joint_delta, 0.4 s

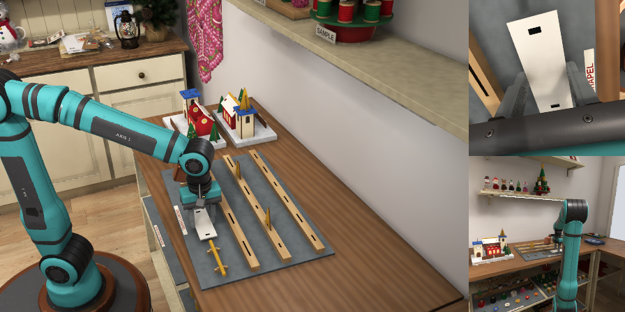R joints 46 -10 121 0 68 -116, 388 -341 32, 0 0 -100, -94 34 0, 49. Base. Camera -140 -1181 893, 51 66 -54, 78 -62 -2

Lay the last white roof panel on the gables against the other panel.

R481483492508513516490 B500500500
